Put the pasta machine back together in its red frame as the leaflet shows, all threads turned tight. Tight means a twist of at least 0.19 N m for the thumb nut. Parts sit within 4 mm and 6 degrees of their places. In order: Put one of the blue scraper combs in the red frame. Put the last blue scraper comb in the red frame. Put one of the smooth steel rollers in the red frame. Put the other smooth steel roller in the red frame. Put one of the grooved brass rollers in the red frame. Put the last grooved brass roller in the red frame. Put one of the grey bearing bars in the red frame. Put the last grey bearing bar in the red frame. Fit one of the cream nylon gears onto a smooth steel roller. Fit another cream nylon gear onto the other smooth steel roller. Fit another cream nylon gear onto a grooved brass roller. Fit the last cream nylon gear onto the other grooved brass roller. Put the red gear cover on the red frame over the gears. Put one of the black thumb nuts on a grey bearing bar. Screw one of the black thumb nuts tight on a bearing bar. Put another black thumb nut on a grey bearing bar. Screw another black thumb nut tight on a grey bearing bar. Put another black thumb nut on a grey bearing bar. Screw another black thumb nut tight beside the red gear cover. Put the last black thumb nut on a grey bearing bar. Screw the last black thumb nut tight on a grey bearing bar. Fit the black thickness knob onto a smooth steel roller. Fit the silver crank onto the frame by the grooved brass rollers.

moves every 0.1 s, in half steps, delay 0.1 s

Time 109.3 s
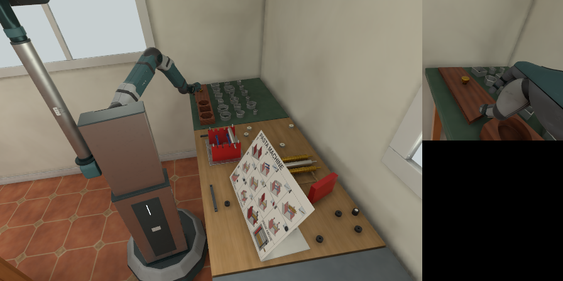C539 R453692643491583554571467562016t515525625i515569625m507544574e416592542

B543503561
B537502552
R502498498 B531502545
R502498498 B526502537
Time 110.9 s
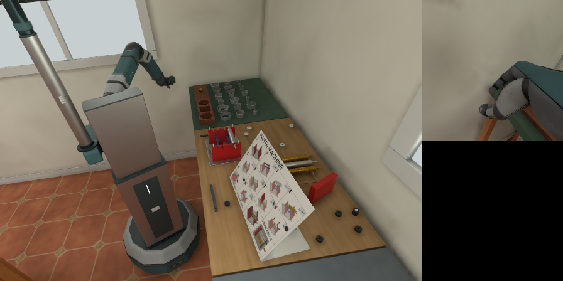C539 R409692677483583552560467573016t515525625i515569625m507544574e389591572

B509500441
B510500436
B511500432
R502500500 B513500427
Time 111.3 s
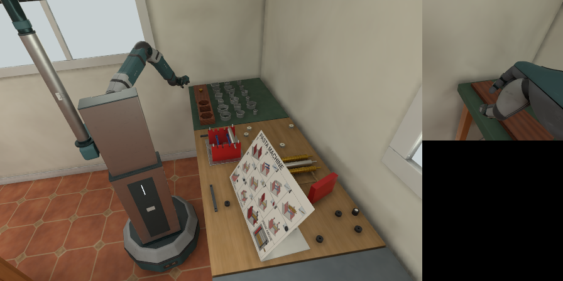C539 R439692672492583554571467562016t515525625i515569625m507544574e402592572

B513500421
R502500499 B514500417
B514500414
B514500412
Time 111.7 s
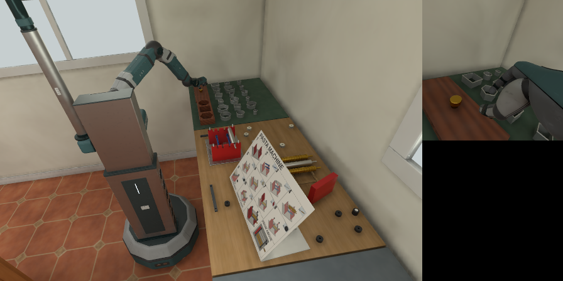C539 R475692660504583555583467545016t515525625i515569625m507544574e418592570

B515499409
B515499407
R502500499 B515499406
B515499406
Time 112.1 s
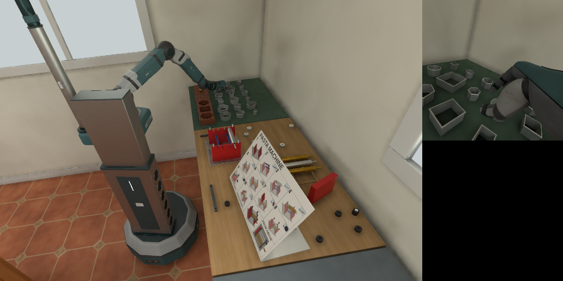C539 R512692636517583552591467524016t515525625i515569625m507544574e435592563

B516499407
B516499407
B515499407
B515499409
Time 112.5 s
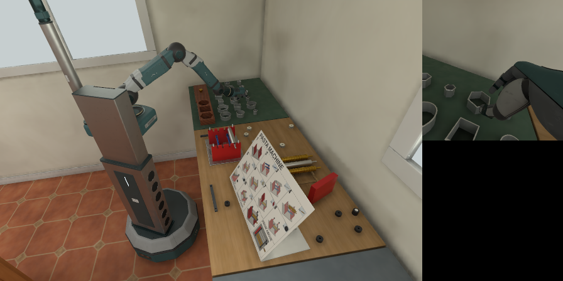C539 R544692602530584546594467499016t515525625i515569625m507544574e451592551

B515499412
B514499415
B513499418
B513499422
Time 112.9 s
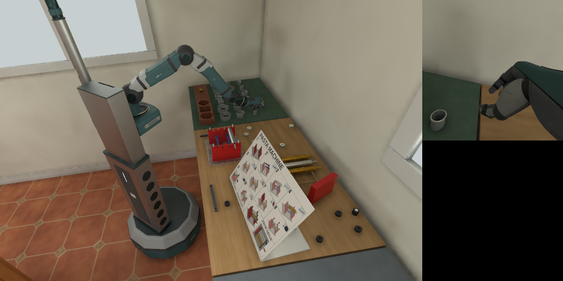C539 R566692562540584537591467476016t515525625i515569625m507544574e462592536

B513499426
R499500502 B512500431
B511500436
B510500441
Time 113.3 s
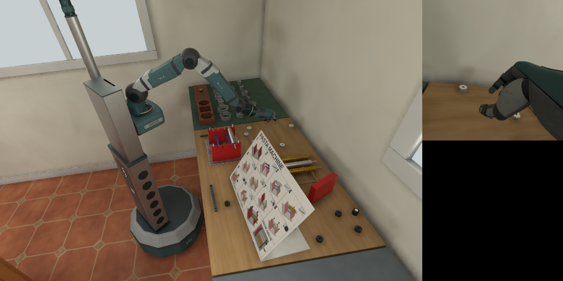C539 R576692526547584528584467458016t515525625i515569625m507544574e469592522

R500500500 B509500447
B508500453
B507500460
R500500500 B506500466
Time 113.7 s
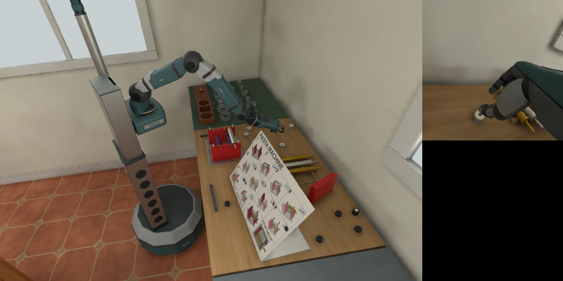C539 R578692499551583521577467445016t515525625i515569625m507544574e472592511

B504500473
R500500502 B503500480
B503500488
R500498502 B502500495
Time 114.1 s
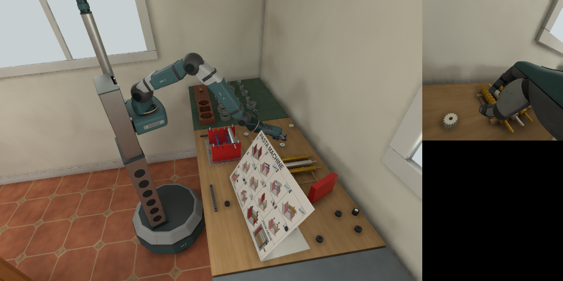C539 R577692483553583517572467439016t515525625i515569625m507544574e473592504

hold
hold
R510504486506504502500t500499500i500501500 B500500500
R522510470512510502500
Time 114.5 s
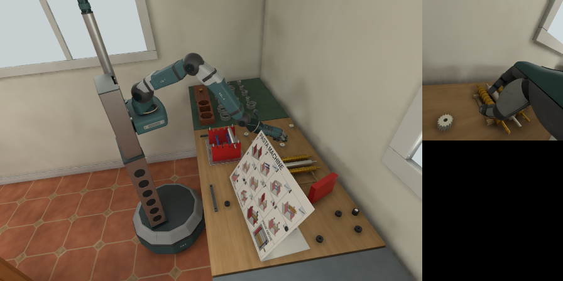C539 R577692482553583516571467438016t515525625i515569625m507544574e473592504

R531514456518514504500
R535514448520518504500t500499500
R537516442522520504500
R539518439522520504500
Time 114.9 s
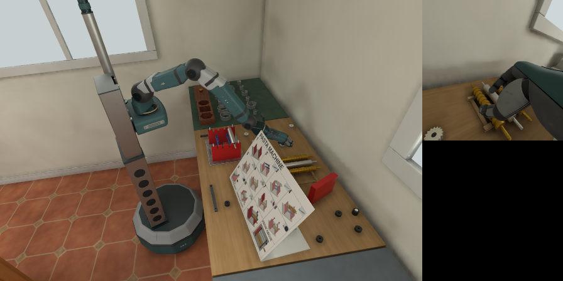C539 R584694474552583521566476429018t515524625i515570625m507544574e475598500

R539518440522520504500
R535516444520518504500
R527512454516516502500
R520508464512512502500
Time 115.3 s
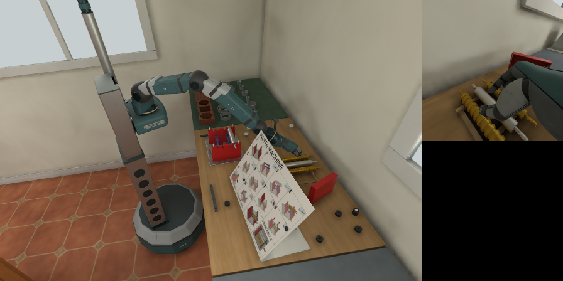C539 R592698463553580527556491417018t515523624i515570625m507544574e478610496

R510504478
R502502490502502500500
hold
hold
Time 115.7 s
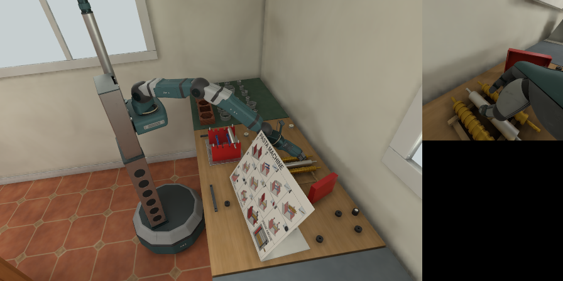C539 R595699458554579529551496414018t515523624i515570625m507544574e478617494

R498524498
R494548496
R494552496500500500500
R498540498
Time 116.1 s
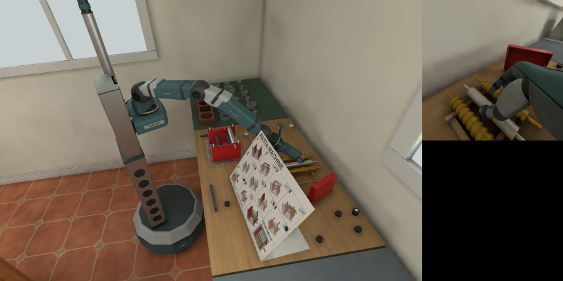C539 R594704457554579528551496414018t515523624i515570625m507544574e479620494

R500530498500500500500
R500524498
R500514498
R498508500
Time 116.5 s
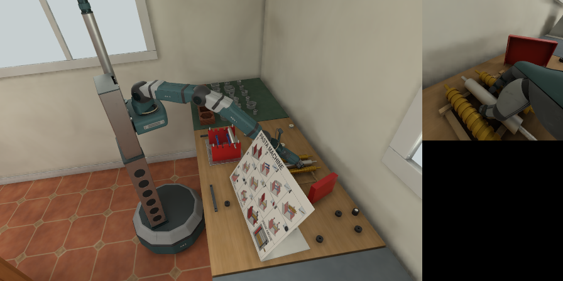C539 R594711457554579528551496414018t515523624i516569625m507544574e479626493

Ri499502500
hold
Ri498503500
hold
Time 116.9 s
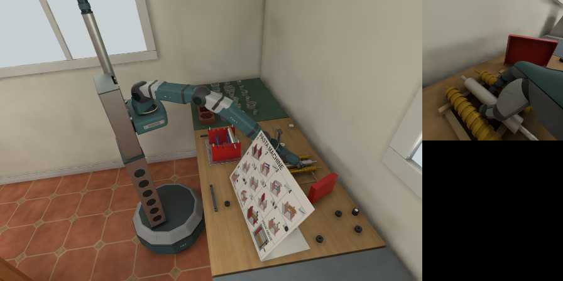C539 R594711457554579528551496414017t515523624i516568625m507544574e479626493

Rt500506500i499498501
Ri499497500
Ri500501500
Rt500505499i500495499
Rt501513497i502488497m500500498
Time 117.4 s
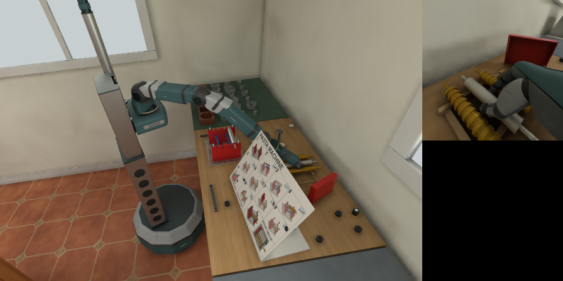C539 R594711457554579528551496414014t515526625i516567625m507544574e479627493

Rt501520494i502480494m500500497
Rt501521493i503480493m500500497
Rt501523493i503480493m500500497
R500500500i503480493m500500497
R500490502t500522493m500500497
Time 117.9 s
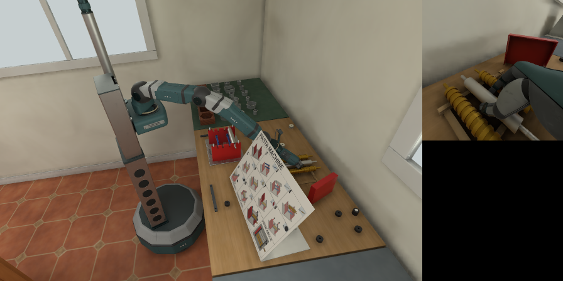C539 R594711457554579528551496414012t517527625i516565625m507544571e479627493

R500478502m500500497
R500462502
R500452504m500500497
R500448504
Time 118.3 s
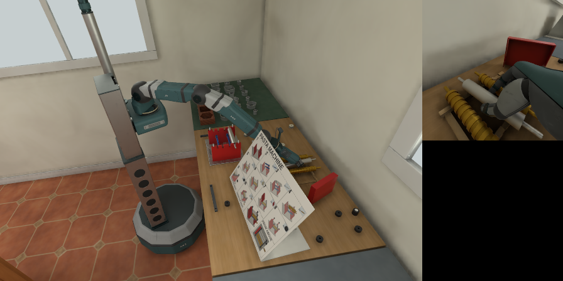C539 R594706457554579528551496414012t513528624i515565625m507544567e479621493

R498456502t504521493m500500497
R498472502
hold
Rt505521493m500501499
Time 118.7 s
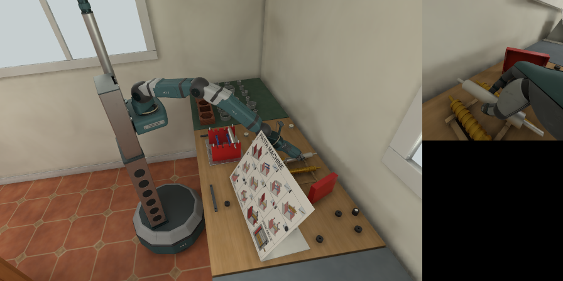C539 R594699457554580528551496414011t513528624i515565625m507544564e478616494

hold
R496496500
R480490506
R458482515
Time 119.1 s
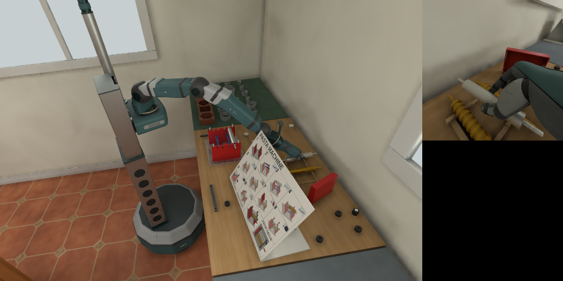C539 R594699457554580528551496414012t514528624i515565625m507545563e478615494

R436474523
R422468529
R416468531
R414468531
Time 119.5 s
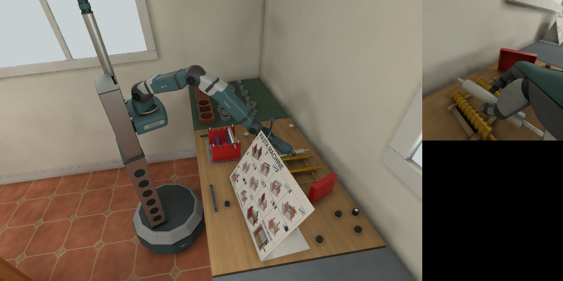C539 R582695461554579528551496414012t514528624i515565625m507545563e474599495

R412468533
R412466533502500502500
R412466533
R414466533
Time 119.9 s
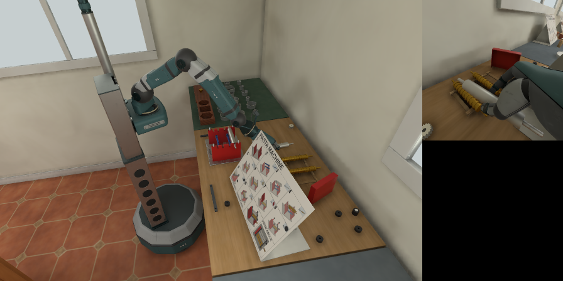C539 R563688468554579528550496414012t514528624i515565625m507545563e465582498

R418458531500500500500
R428448527
R446442521
R464444514502500502500
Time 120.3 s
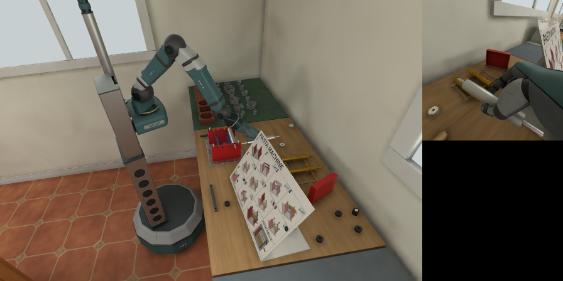C539 R546679473555579527550495413012t514528624i515565625m507545563e455569502

R482466508
R494488504
hold
R502498500t505521494
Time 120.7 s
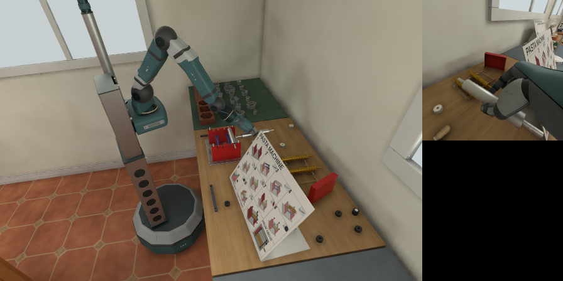C539 R541672475554579527549496413012t514528624i515565625m507545563e448563505

B500500501
B500500510
B500500527
R500498504 B500500546
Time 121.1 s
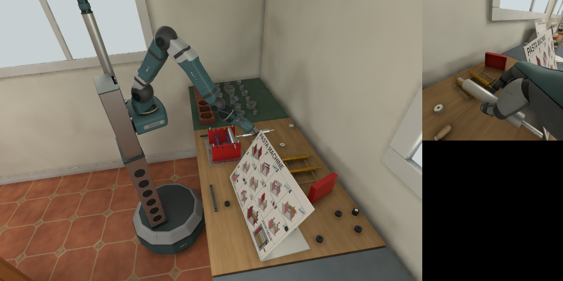C539 R542672477554580528550497414012t515528624i515565625m507545563e448563505

B500500558
R500498502 B500500562
B500500557
B500500546
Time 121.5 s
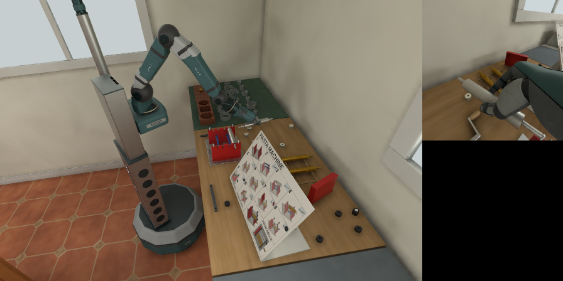C539 R547672502549579536563497422012t515528624i515565625m507545563e449563515

B500500528
R498498498 B499500511
B496500505
R499498498 B492500509
